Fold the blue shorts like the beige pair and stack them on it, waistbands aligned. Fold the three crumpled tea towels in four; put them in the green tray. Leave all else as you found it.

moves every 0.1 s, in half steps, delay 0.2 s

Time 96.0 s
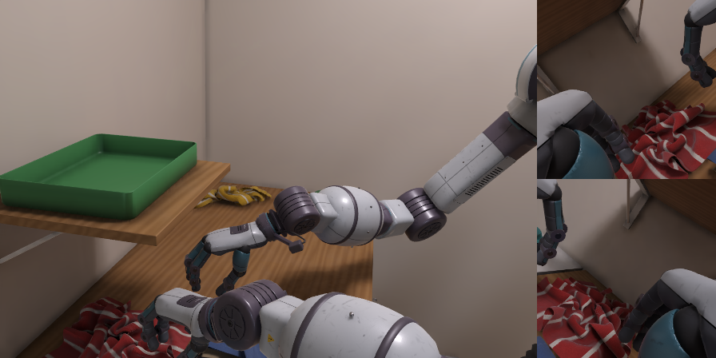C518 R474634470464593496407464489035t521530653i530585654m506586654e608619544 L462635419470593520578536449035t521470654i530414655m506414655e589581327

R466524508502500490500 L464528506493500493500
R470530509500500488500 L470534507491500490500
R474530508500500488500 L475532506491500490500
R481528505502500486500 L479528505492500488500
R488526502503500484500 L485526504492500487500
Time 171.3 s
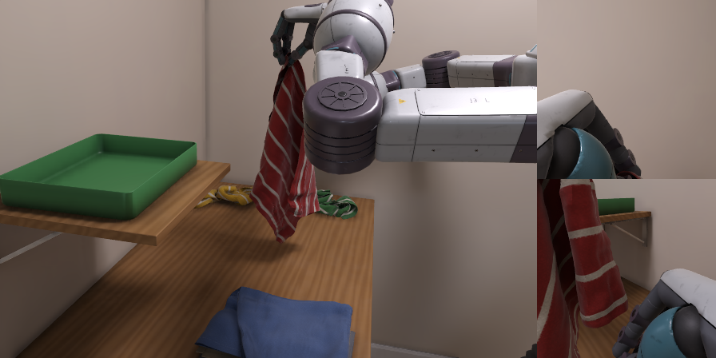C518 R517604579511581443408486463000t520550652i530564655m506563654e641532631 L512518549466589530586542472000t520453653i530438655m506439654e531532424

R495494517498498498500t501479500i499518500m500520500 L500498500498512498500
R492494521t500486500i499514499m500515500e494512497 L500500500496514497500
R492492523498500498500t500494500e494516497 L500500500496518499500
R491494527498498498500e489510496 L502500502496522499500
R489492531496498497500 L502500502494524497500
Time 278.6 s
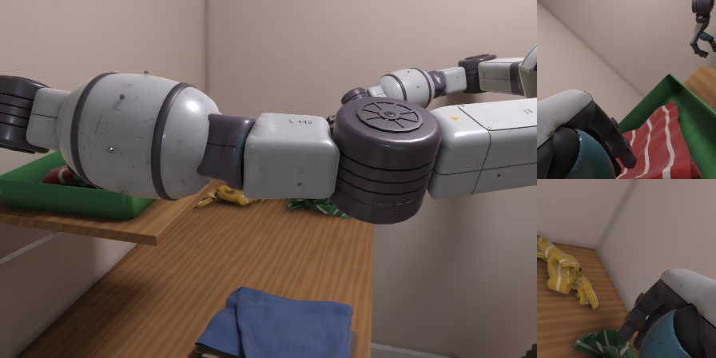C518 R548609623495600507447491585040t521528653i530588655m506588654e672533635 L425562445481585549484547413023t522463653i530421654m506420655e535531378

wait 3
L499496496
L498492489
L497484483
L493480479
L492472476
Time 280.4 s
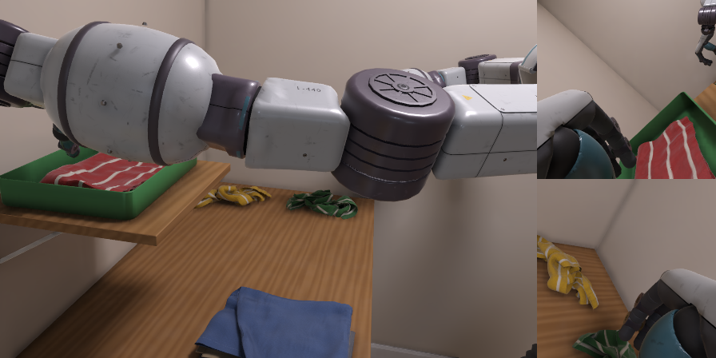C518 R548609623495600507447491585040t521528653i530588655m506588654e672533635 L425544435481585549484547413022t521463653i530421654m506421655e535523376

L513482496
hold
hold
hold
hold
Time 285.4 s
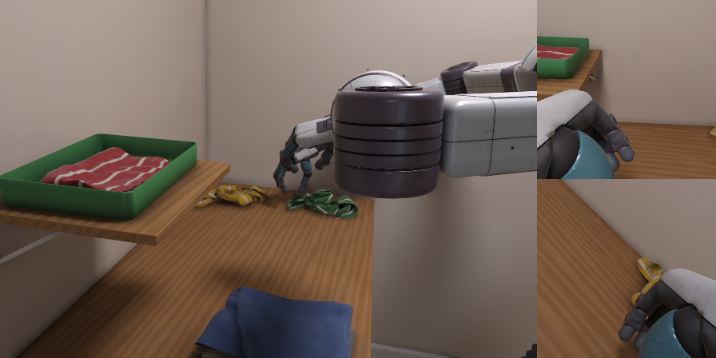C518 R528639639496600507400496495040t521528653i530588655m506588654e659540634 L526576517490582557599505509040t521472653i530412654m506412655e535525376

R497508504500494500500 L507524507507490495500
R496504501500496500500 L505516507505492497500
R498502502500496500500 L503512505502494498500
L502506502502496500500
R500502500
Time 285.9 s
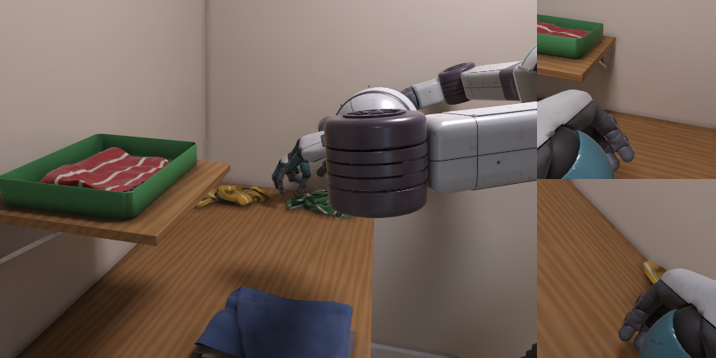C518 R527641640495600507401496489040t521528653i530588655m506588654e658541633 L528582519488579560598500520040t521472653i530412654m506412655e534533381

hold
hold
hold
R500502502500498500500
R497504504500496498500
R497508506498492498500
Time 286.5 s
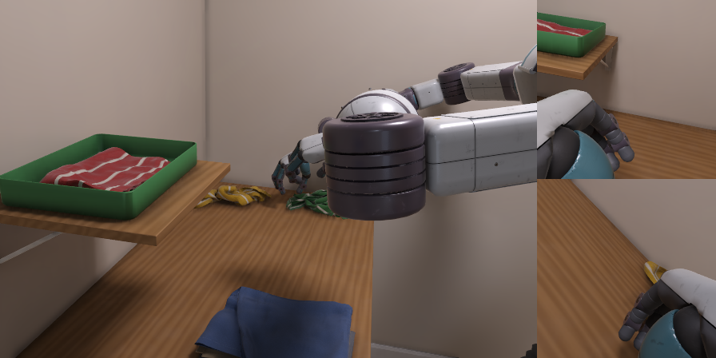C518 R527641640495600507401496488040t521528653i530588655m506588654e657541633 L528582519487578561598500521040t521472653i530412654m506412655e534534382

R495510505498490498500
R495514507498488498500
R493516505498488500500
R495518505498488500500
R495522505498488498500
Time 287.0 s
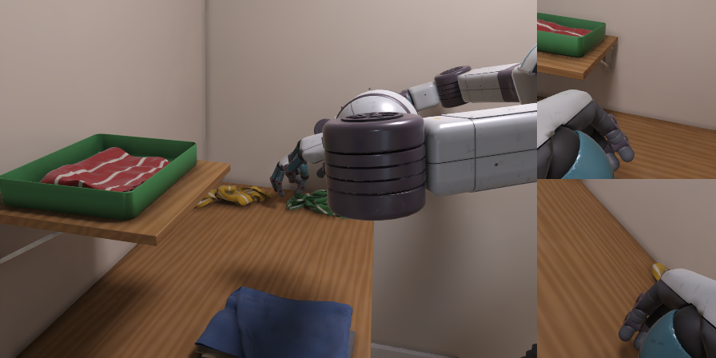C518 R525643642496600505402498479040t521528653i530588655m506588654e654543632 L528582519487578561598500521040t521472653i530412654m506412655e534534382

R493520505498488498500
R493524503498488498500
R495524503498490500500 L500502500
R495526503498490500500
R494528501498492498500
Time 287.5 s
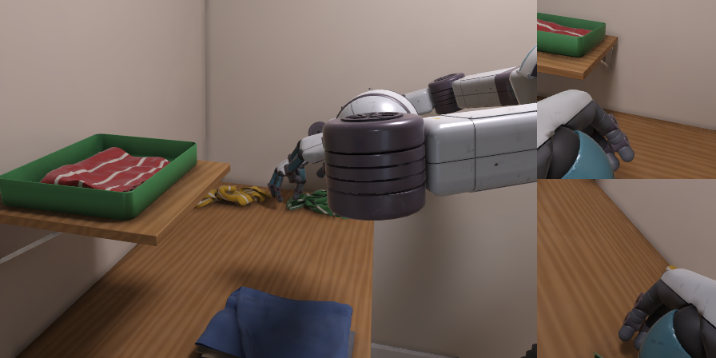C518 R524649643498600503405499469040t521528653i530588655m506588654e650549630 L528582519487578561598500521040t521472653i530412654m506412655e534534382

R494528499498494498500
R494526497498496498500
R496520499 L500500500
R496510499500498500500
hold
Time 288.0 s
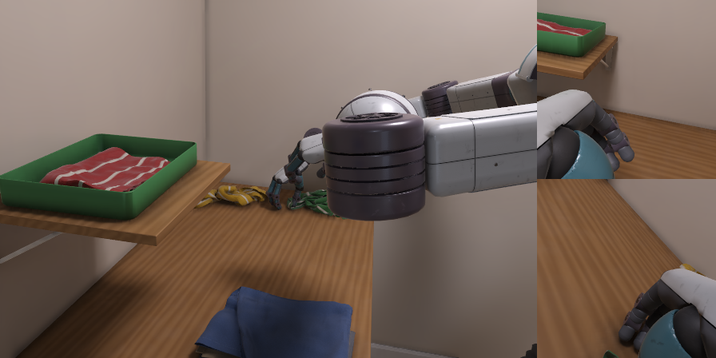C518 R523656643499600501407500463040t521528653i530588655m506588654e645555628 L528583519487579561598500521040t521472653i530412654m506412655e534534382

Rt500501501
R500504500
R500502500
hold
Rt500501500
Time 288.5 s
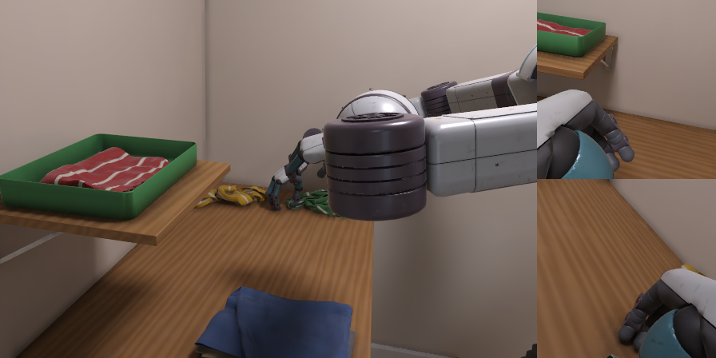C518 R522656643499600502407500463041t521527654i530588655m506588654e643555627 L528583519487578561598500521040t521472653i530412654m506412655e534534382

hold
Rt500502500
hold
R502504500t500504499i500498500m500498500
R504502501t500507499i500495500m500495500
R504502503
R504500503t500504500i500495500m500495500
R504500501t500503500i500495500m500495500
R504502501t500503500i500495500m500495500
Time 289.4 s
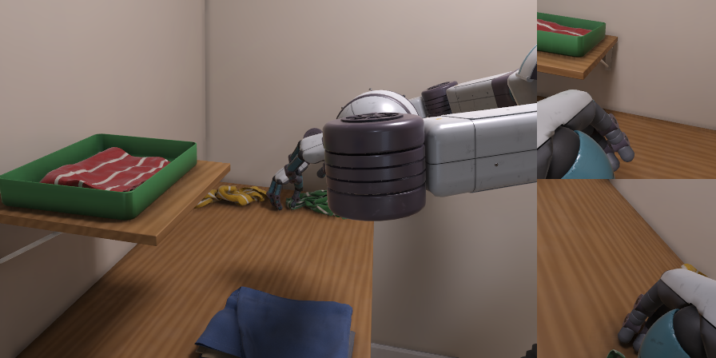C518 R523656643499600502407500463031t521532653i530584655m506584654e644555627 L528583519487578561598500521040t521472653i530412654m506412655e534534382

R506502501t500503500i500495500m500495500
R506500503t500503500i500495500m500495500
R506500503t500503500i500495500m500495500
R504502503t500503500i500495500m500495500
R506502503t500504500i500495500m500495500
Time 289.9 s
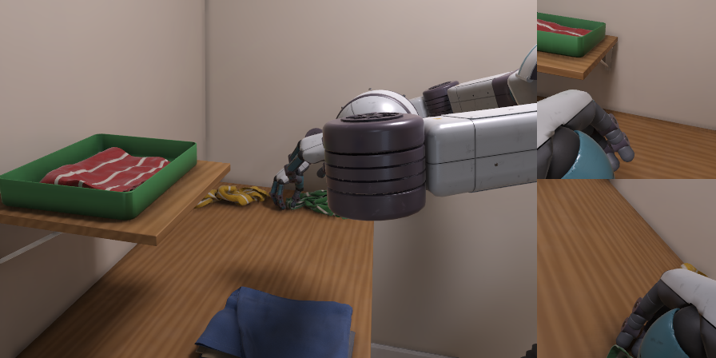C518 R524656643499600502407500463019t521537653i530576655m506576654e645555628 L528582519487578561598500521040t521472653i530412654m506412655e534534382

Rt500504500i500495500m500495500
R506500503t500504500i500494500m500495500
R506500503t500504500i500494500m500495500
R506502503t500504500i500494500m500495500
R504502503t500504500i500494499m500495500
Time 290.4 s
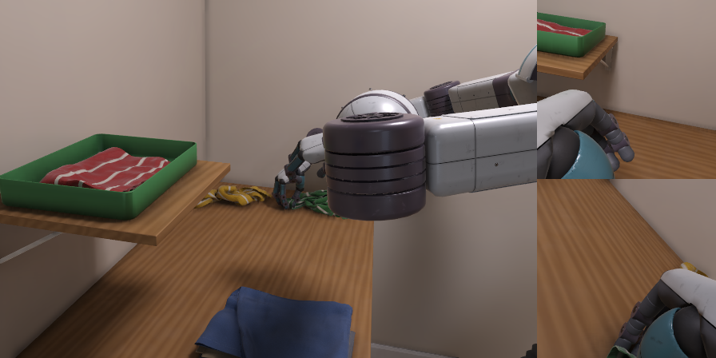C518 R525656644499600501407500463006t521542653i530569655m506569655e646555628 L528582519487578561598500521040t521472653i530412654m506412655e534534382

R504502503t500504501i500495499m500495500
R506502503t500505500
R506502501t500503499i500495498m500498499
Rt501510497i499491497m501495498
Rt501515495i499488495m501494497
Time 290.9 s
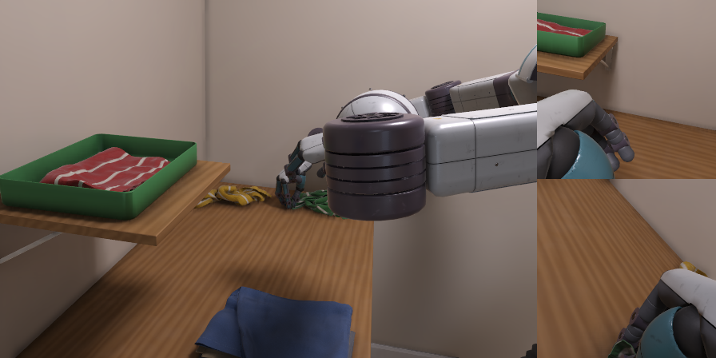C518 R527656644499600502407499463000t521546654i530565656m505562655e648555628 L528582519487578561598500521040t521472653i530412654m506412655e534534382

Rt502517494i499486495m501494497
R500502500
hold
Rt502517495
hold
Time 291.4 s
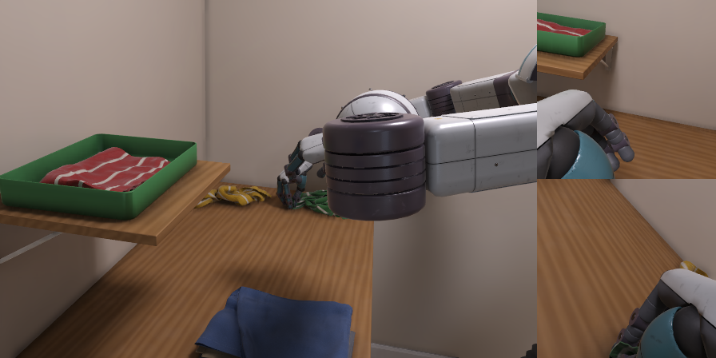C518 R527656645499600502407500463000t521546654i531563655m506560654e648555628 L528582519487578561598500521040t521472653i530412654m506412655e534534382

R502494500500502500500
R504486501
R504476501500504502500
R504470501500506502500
R506464499500506502500
R507458497498506502500
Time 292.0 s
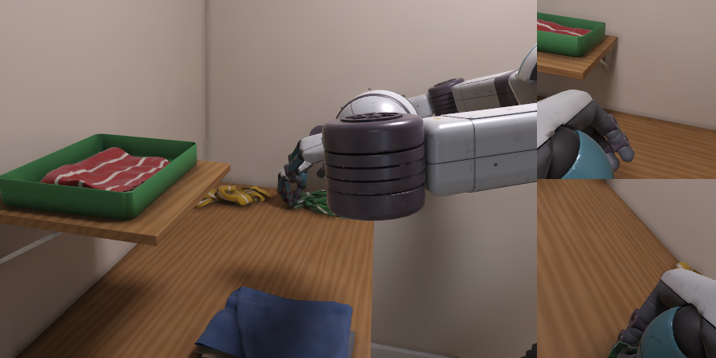C518 R528653645498600502406499465000t521546654i531563655m506560654e650553629 L528582520487578561598500521040t521472653i530412654m506412655e534534382

R509452497498508502500
R509444497500510502500
R509438495500512502500
R509434493498514502500e534458512
R510428489498514502500
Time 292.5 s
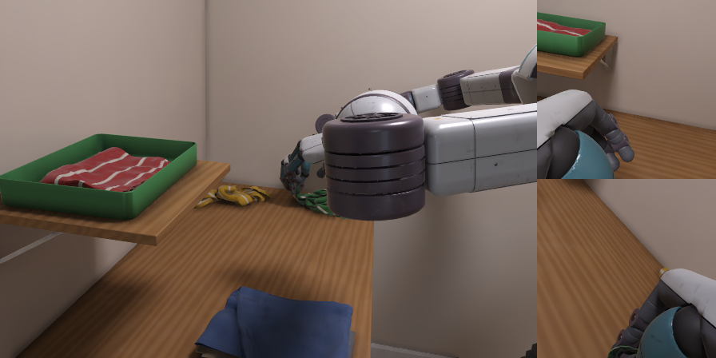C518 R530640644497600501404497472000t521546654i531563655m506560654e657546632 L528583520487578561598500521040t521472653i530412654m506412655e534534382

R509426485498516502500
R505424483500516502500
R503424480500516502500
R502424478498518502500
R500424476498518502500
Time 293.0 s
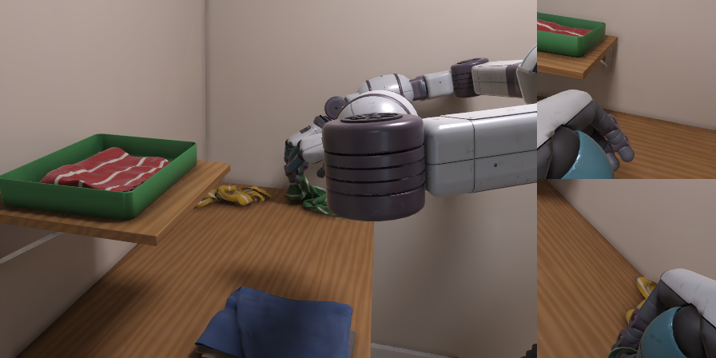C518 R532621640495600501401495486000t521546654i531563655m506560654e666536635 L528582519487578561598500521040t521472653i530412654m506412655e534534382

R498426473498516502500
R498426473498516502500
R498428473500516500500
R497430471500516500500
R495430469500516502500
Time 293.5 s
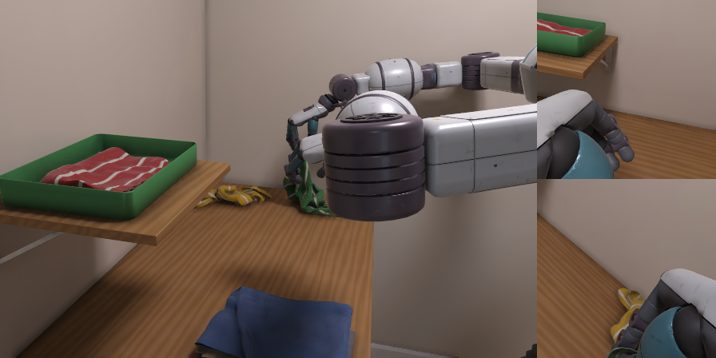C518 R532601634493600500400493502000t521546654i531563655m506560654e673531635 L528583519487578561598500521040t521472653i530412654m506412655e534534382

R495432469500516502500e502484500
R492432464500516500500e492484501
R490432462500516500500
R489436460500516500500
R487432457500516500500
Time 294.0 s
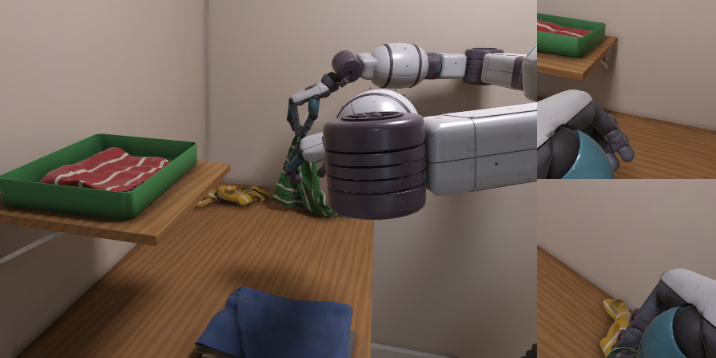C518 R530582625492600501402492517000t521547654i531563655m506560654e674527636 L528582520487578561598501521040t521472653i530412654m506412655e534534382

R485434455500516500500
R485436455500516500500
R486436453500516500500
R486438453500516500500
R484438451500516500500e454486496
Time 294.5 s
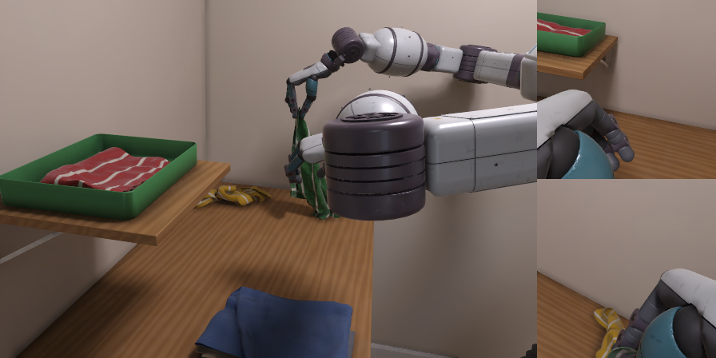C518 R527565614492600502405492531000t521547654i531563655m506560654e668525636 L528583520487578561598500521040t521472653i530412654m506412655e534534382

R486440451500516500500
R486440451502516500500
R486442451500518498500
R484442451500518498500
R482444448500518498500
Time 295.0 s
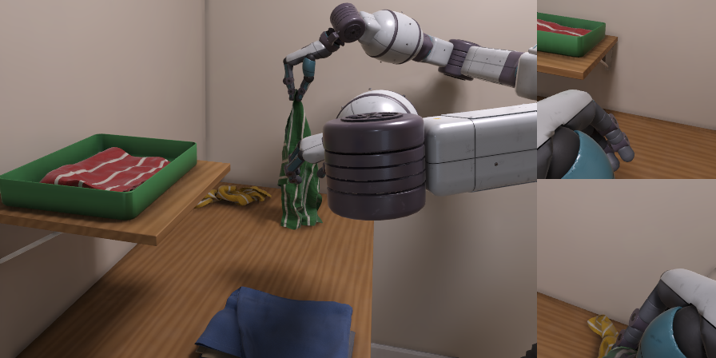C518 R523551602492600503411491544000t521547654i531563655m506560654e656522634 L528582519487578561598500521040t521472653i530412654m506412655e534534382

R483444446500518500500
R483446444500518500500e432474480
R485448447502518498500e433470478
R484452449502518498500e431472474
R486456451500516500500e436476473
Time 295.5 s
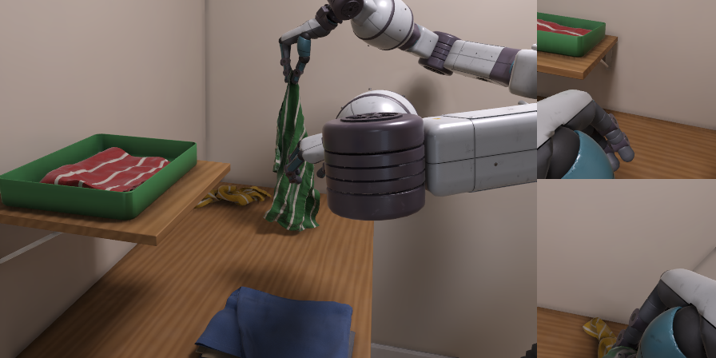C518 R519536589492600504419491558000t521547654i531563655m506560654e638518630 L528583520487579561598500521040t521472653i530412654m506412655e534534382

R485462455500514500500e443476474
R488470462500512498500
R490468466500510498500
R491474470500510500500
R492480474502508500500e474472484
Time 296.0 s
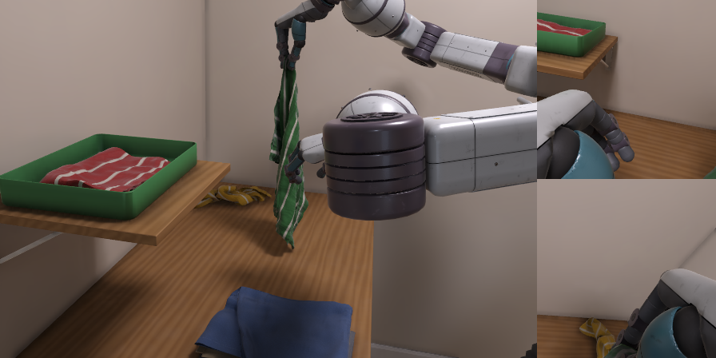C518 R515524576494600506429492570000t521547654i531563655m506560654e622511624 L528582519487578561598500521040t521472653i530412654m506412655e534534382

R493484479502506500500e484466487
R496486485500504500500e489472490
R497494491e495486495
R498498498500502500500
hold
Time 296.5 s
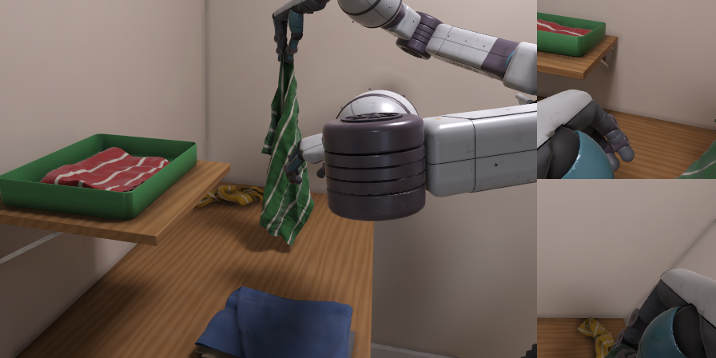C518 R513519570494600506433491574000t521547654i531563655m506560654e616505620 L528583519487578561598500521040t521472653i530412654m506412655e534534382

hold
hold
hold
hold
hold
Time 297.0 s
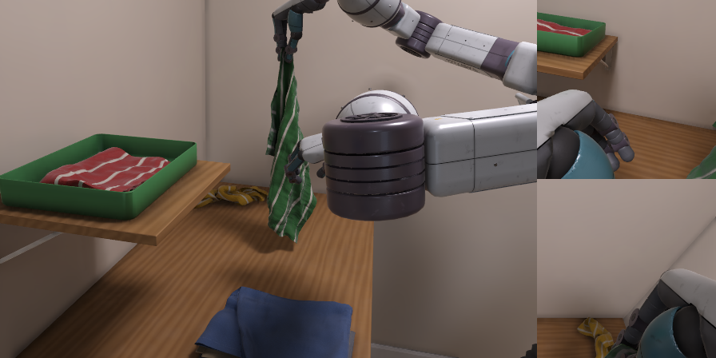C518 R513519570494600507434491574000t521547654i531563655m506560654e616504619 L528583520487578561598500521040t521472653i530412654m506412655e534534382

hold
hold
hold
hold
hold
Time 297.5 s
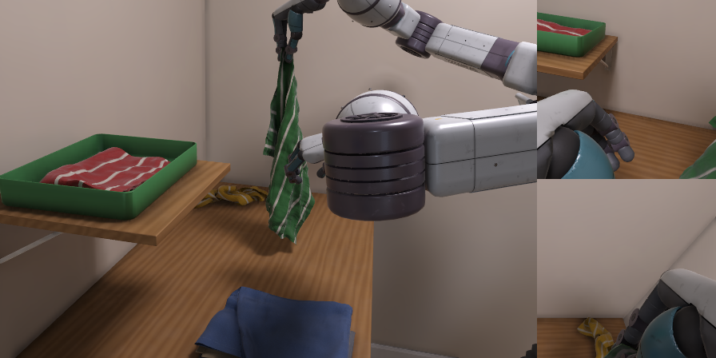C518 R513519570494600507434491574000t521547654i531563655m506560654e616504619 L528583519487578561598500521040t521472653i530412654m506412655e534534382

hold
hold
hold
hold
hold
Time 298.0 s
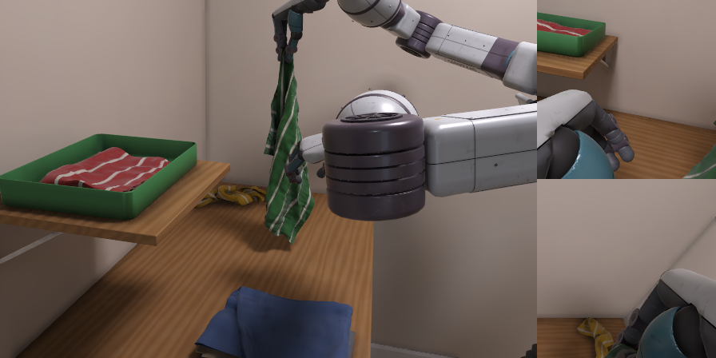C518 R513519570494600507434491574000t521547654i531563655m506560654e616504619 L528583519487578561598500521040t521472653i530412654m506412655e534534382

hold
hold
hold
hold
hold
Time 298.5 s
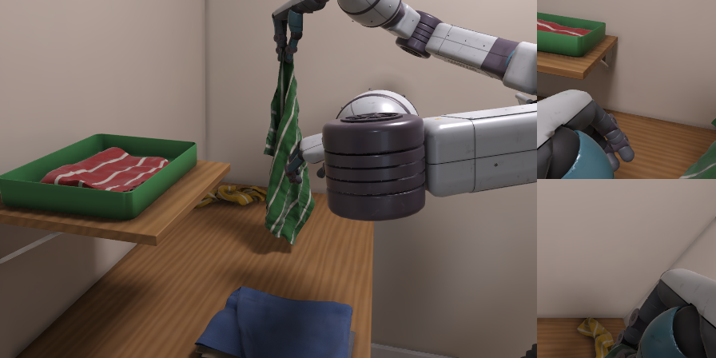C518 R513519570494600507434491574000t521547654i531563655m506560654e616504619 L528582519487578561598500521040t521472653i530412654m506412655e534534382

hold
hold
hold
hold
hold
